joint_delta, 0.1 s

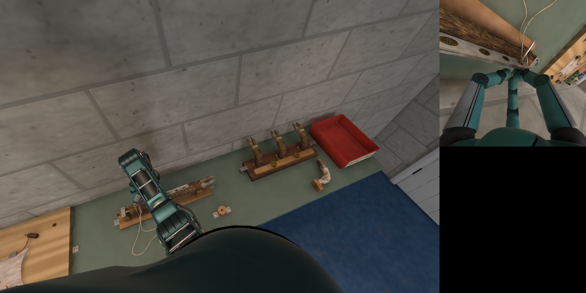R joints -56 28 72 -8 -100 -77, 297 427 99, -34 41 -85, -57 63 53, 4, tips 0 -13 153, 8 5 153, -8 5 153. Torso joints 794. Base. Head 17 54. Camera 100 22 860, 56 17 -81, 30 -96 0

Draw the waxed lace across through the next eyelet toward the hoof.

R500499501500500500496t500506497i501501500m504498498 B500500500
